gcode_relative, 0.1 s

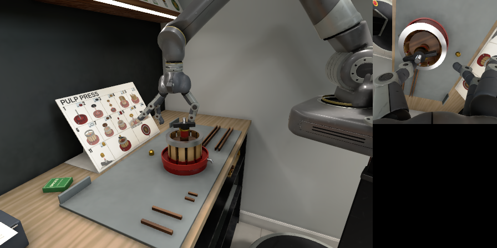R 482 343 179, 0 0 -100, 77 64 1, 89, tips 0 -57 176, 30 125 157, 0 56 178, -30 125 157. Base. Camera -89 778 429, 71 -61 -35, -65 -76 -2

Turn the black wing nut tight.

G91 G1 X-7.8 Y5.5 Z0.0 A0.0 B0.0 C0.0 S91.6
M100 (thumb) 0.0 -0.7 -1.1
